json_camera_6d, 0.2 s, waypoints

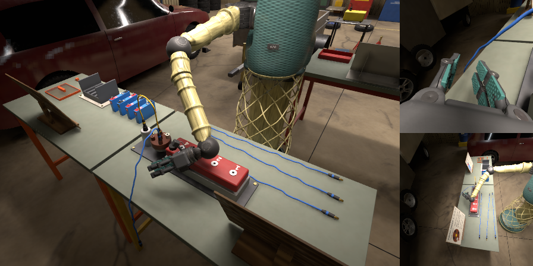R -178 146 910, -91 38 14, 10 -13 99, 39. Camera 815, -4 -78 -63
{"arm": {"position": [-0.178, 0.146, 0.910], "rotation": [-0.392, -0.916, -0.087, 0.096, -0.135, 0.986], "gripper": 0.039}}

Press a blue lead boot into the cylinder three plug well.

{"arm": {"position": [-0.211, 0.184, 0.921], "rotation": [-0.414, -0.910, 0.002, 0.179, -0.079, 0.981], "gripper": 0.039}}
